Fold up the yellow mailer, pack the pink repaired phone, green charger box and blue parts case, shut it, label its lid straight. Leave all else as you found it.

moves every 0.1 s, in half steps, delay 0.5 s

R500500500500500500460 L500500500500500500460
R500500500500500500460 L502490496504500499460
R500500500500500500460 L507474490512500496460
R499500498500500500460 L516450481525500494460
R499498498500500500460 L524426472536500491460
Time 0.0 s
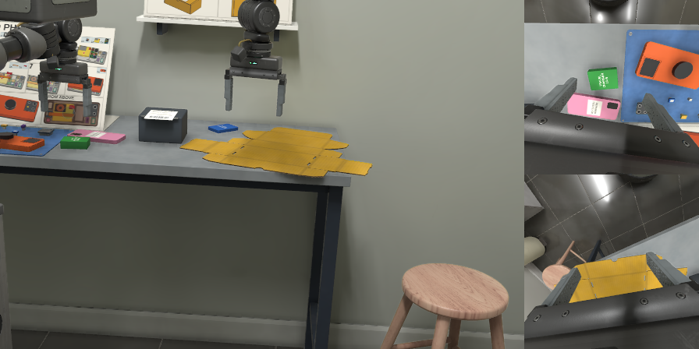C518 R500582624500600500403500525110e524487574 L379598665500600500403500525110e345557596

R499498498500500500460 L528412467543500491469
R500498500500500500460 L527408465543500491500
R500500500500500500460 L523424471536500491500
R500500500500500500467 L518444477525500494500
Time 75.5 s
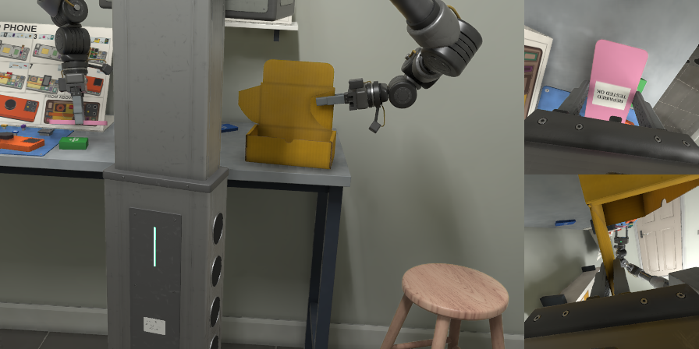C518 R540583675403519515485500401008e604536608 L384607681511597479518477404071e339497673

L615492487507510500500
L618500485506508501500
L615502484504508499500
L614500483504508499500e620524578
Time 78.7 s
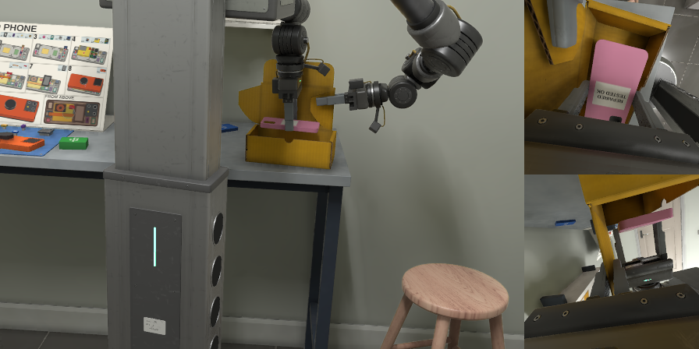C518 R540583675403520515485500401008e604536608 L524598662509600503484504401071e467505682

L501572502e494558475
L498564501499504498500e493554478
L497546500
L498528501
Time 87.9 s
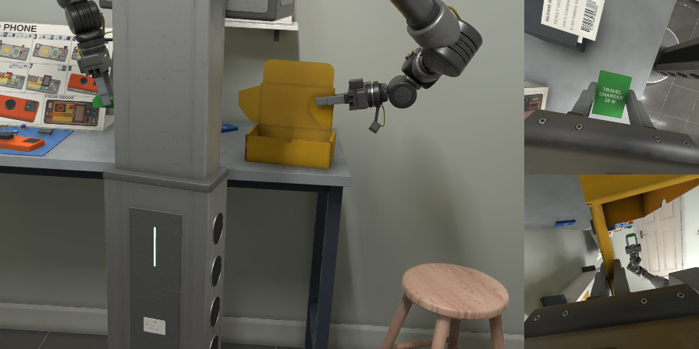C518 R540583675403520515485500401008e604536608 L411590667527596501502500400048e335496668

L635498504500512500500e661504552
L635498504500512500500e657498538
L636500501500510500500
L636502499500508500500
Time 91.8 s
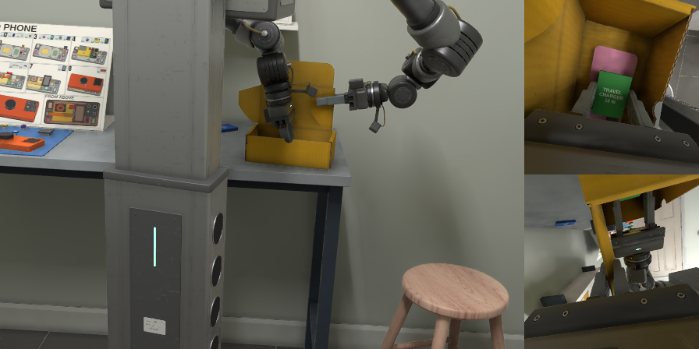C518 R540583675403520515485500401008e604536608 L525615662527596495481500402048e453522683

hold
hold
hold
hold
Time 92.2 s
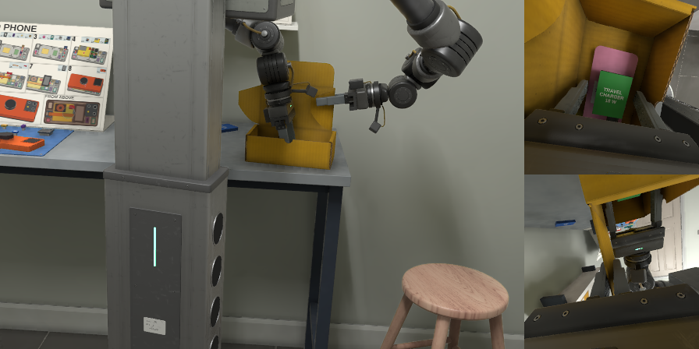C518 R540583675403520515485500401008e604536608 L525615662527596495481500402077e453522683

hold
L497484500
L497460500
L494430499
L493408500
L464414505
L423436510
L388460516
L372474518
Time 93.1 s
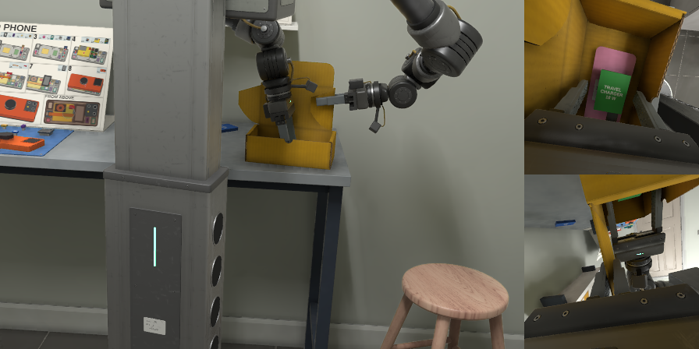C518 R540583675403520515485500401008e604536608 L525610662527596495481500402077e453520685

L367484519
L367486519
L374488531500488497500
L385488550503472490500
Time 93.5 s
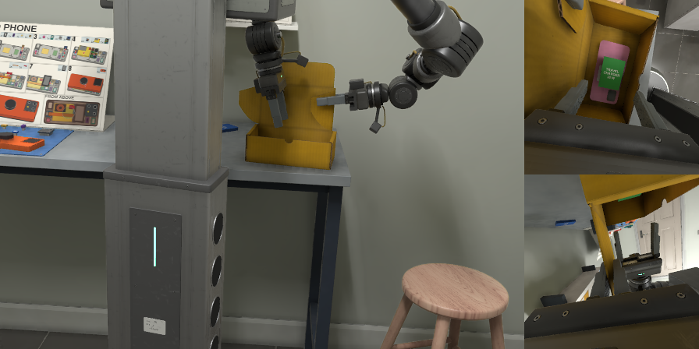C518 R541583675403519515484500401008e604536608 L515595663527596495481500402077e447511692

L411494578505448484500
L439498605508426477500
L462500620510414473500e394520474
L471500626511410472500e417522472
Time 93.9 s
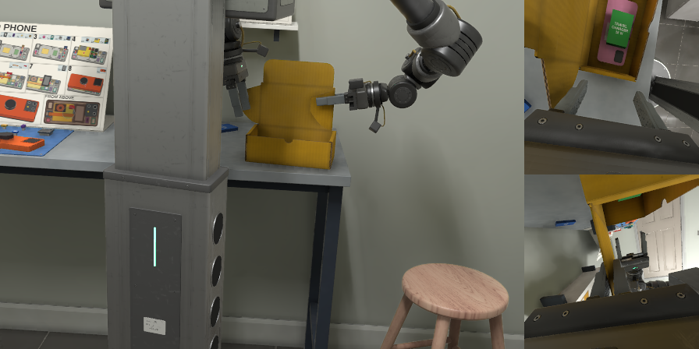C518 R540583675403520515485500401008e604536608 L490591667527596495482500402077e424508701

L478508628510416473500
L484524629509424476500
L495546621507446482500
L507566607506470491500
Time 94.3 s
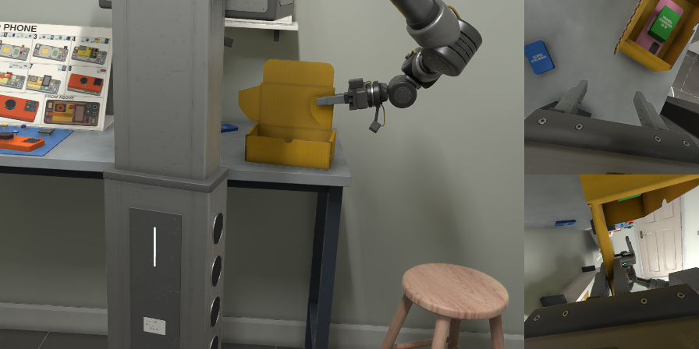C518 R540583675403520515485500401008e604536608 L474590684538592512521504402077e395509700

L516564582
L517550557
L513528530
L506514511
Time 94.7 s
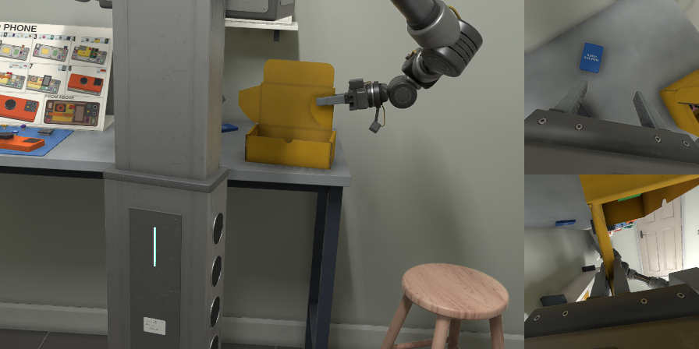C518 R540583675403520515484500401008e604536608 L470593709539584538569501428077e382515695

hold
hold
hold
hold
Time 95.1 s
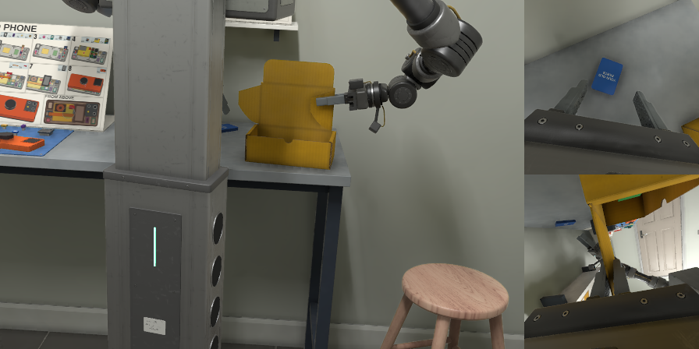C518 R540583675403520515485500401008e604536608 L473605725538582543574500433077e386522693

L508518511500500500497
L515536524499500498496
L521552534
L523556538500500500497
L521548532
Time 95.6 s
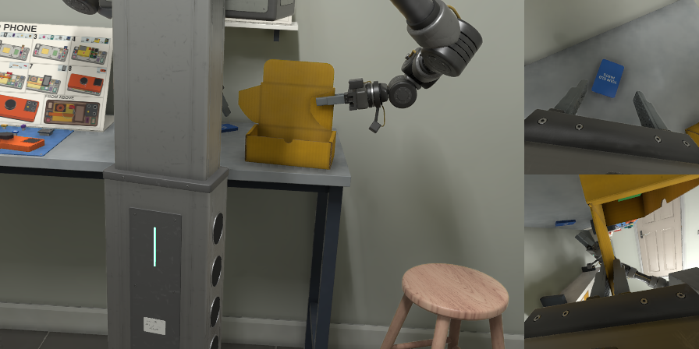C518 R540583675403520515484500401008e604536608 L473605725538582543574501433077e387522693

L517536520
L507518510
hold
hold
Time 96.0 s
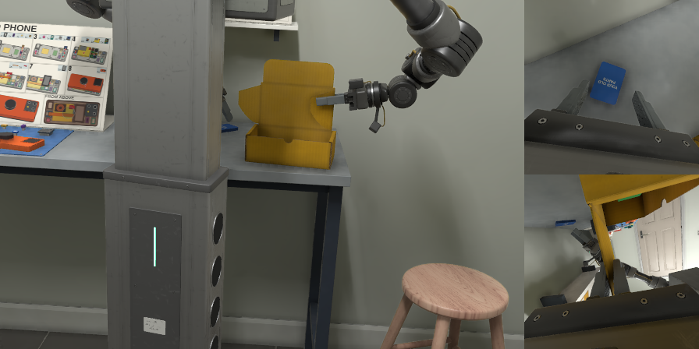C518 R540583675403520515484500401008e604536608 L476611729538582542574500433073e391525693

hold
hold
L500500500500500500497
hold
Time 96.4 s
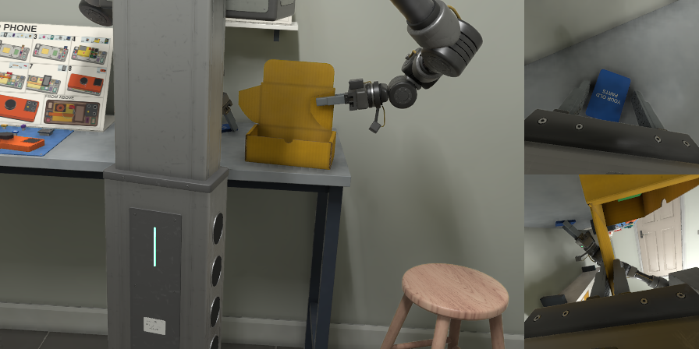C518 R540583675403520515485500401008e604536608 L479619733538582542574500433070e399529692

L500498500500500500497
hold
L500498500500500500497
L500500500
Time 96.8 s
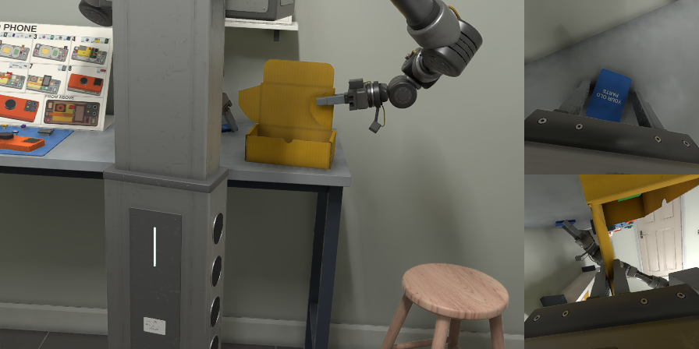C518 R540583675403520515485500401008e604536608 L479619733538582542574500433070e398529692

L500500500500500500497
hold
L500500500500500500497
hold
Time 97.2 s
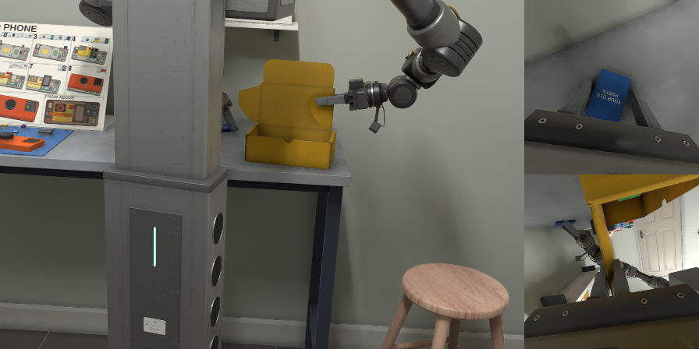C518 R540583675403520515485500401008e604536608 L479619733538582542574500433062e398529692

L500500500500500500497
hold
L499500498500500500497
hold
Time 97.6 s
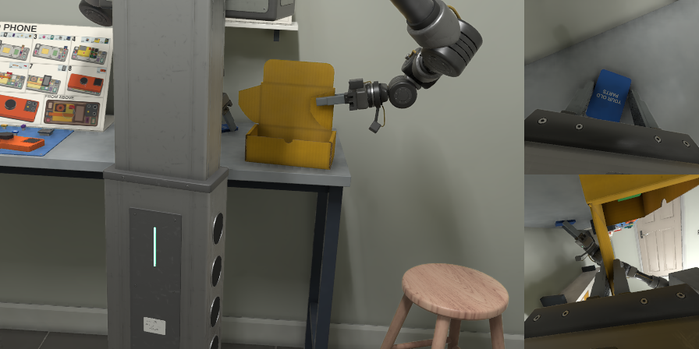C518 R540583675403520515485500401008e604536608 L479619733538582542574500433056e398529692

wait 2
L496478491
L489456478e468474511
L480430453e447462512
L472420429
L467410415
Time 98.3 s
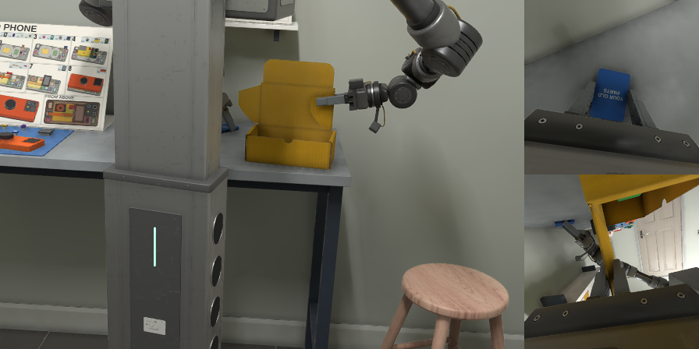C518 R540583675403520515485500401008e604536608 L479619733538582542574500433054e398529692

L466412411500504500500
L478422399500522500500
L493438386500542500500
L509464378500564500500
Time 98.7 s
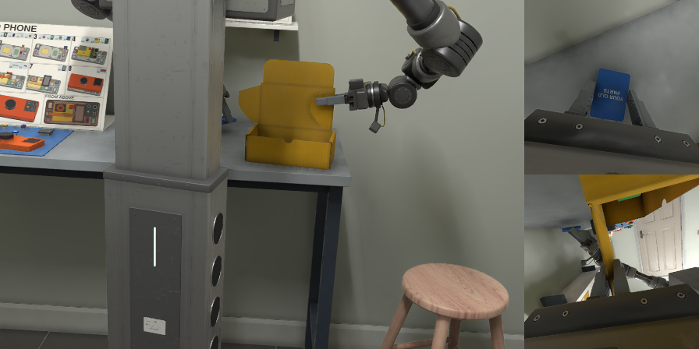C518 R540583675403520515485500401008e604536608 L475607725538582543574500433054e389523693

L523484376500580500500
L528498377497590500500
L534500378497590500500e516492511
L551502385499582498500e553498521
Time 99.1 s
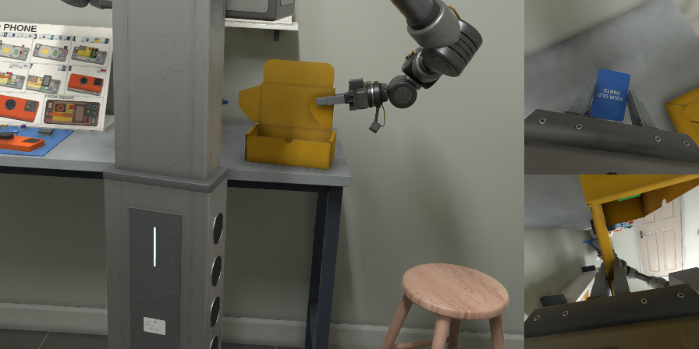C518 R540583675403520515485500401008e604536608 L470593709542582539568500427054e380518693

L574506395500570500500
L602510426500544500500
L619510456500520500500
L628512475
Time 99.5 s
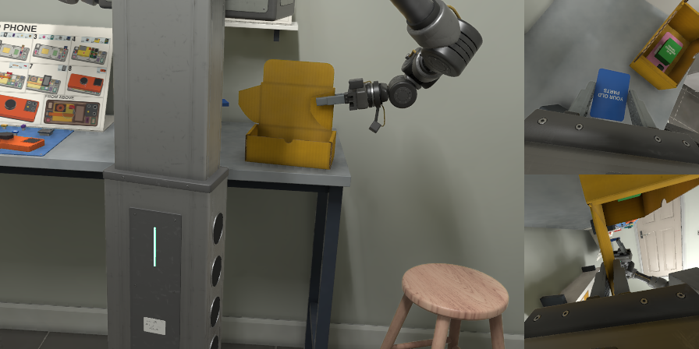C518 R540583675403520515484500401008e604536608 L474590685556582513522500402054e375516692

L629512479
L626514481
L618516485e620512483
L593518491
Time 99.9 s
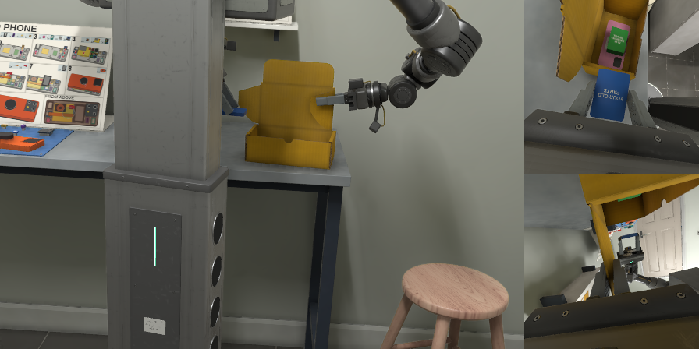C518 R540583675403520515484500401008e604536608 L489591667556582490482500402054e390517696

L564518495500500500500
L530510497
L510502500
hold
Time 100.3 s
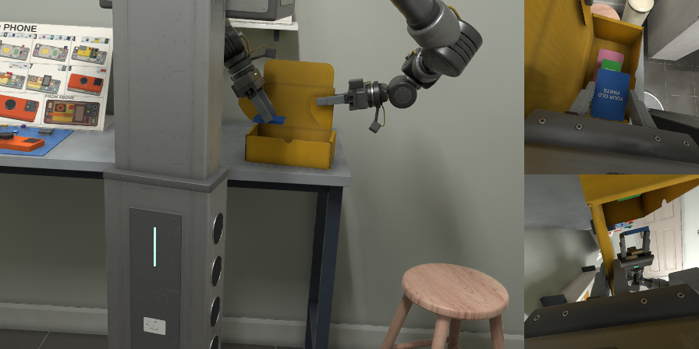C518 R540583675403520515485500401008e604536608 L514594663556582489481500402054e416522696

hold
hold
L500520500
L498540501
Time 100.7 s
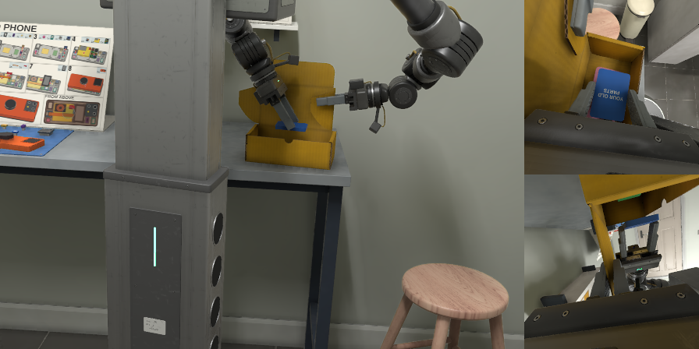C518 R541583675403520515484500401008e604536608 L526597661556582489481500402054e431523692

L497556500
L497554500
L499544498
L499530498
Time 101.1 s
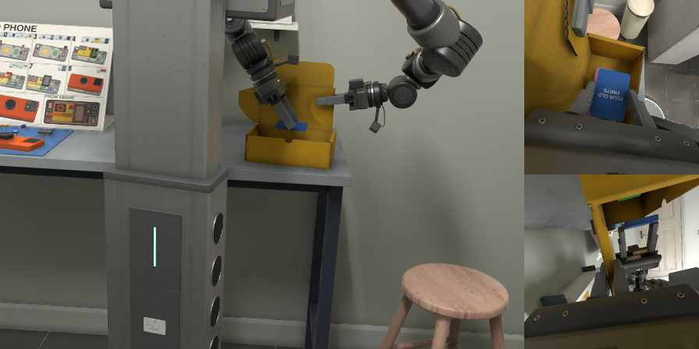C518 R540583675403520515484500401008e604536608 L526597662556582489481500402054e431523692

L499514498
hold
hold
L498500501500500500517
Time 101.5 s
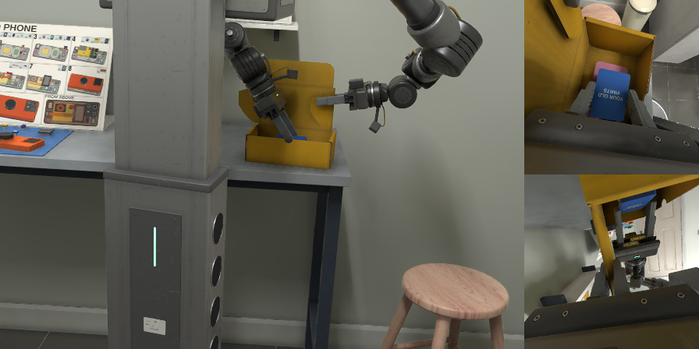C518 R540583675403520515485500401008e604536608 L526608662556582489481500402054e431530689

hold
hold
hold
hold
hold
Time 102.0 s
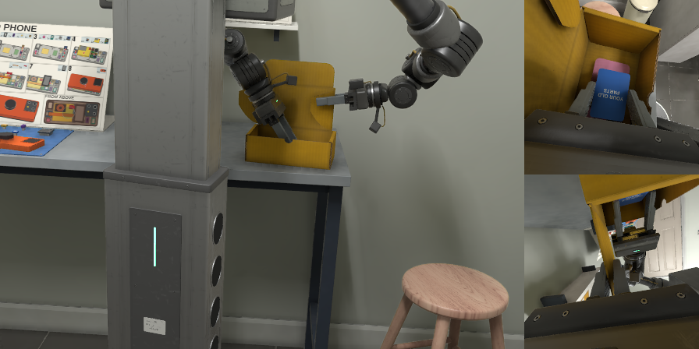C518 R540583675403520515484500401008e604536608 L526610662556582489481500402054e431531688

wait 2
L499498498
L496486498
L493470500
L488452501
L486442501
L487446500
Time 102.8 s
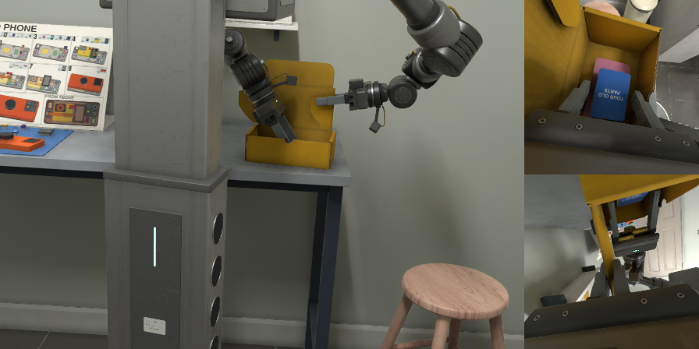C518 R540583675403520515485500401008e604536608 L526610662556582489481500402071e430531688

L490462500
L494480499
hold
hold
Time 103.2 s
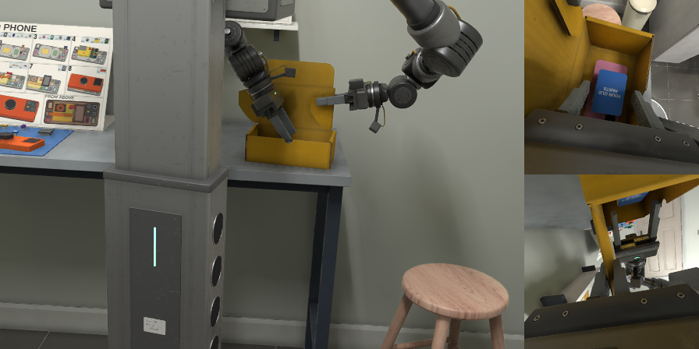C518 R540583675403520515484500401008e604536608 L524604662556582490481500402071e429528690

hold
L480492503499500498460
L454482509499500496460
L420472520499500496460
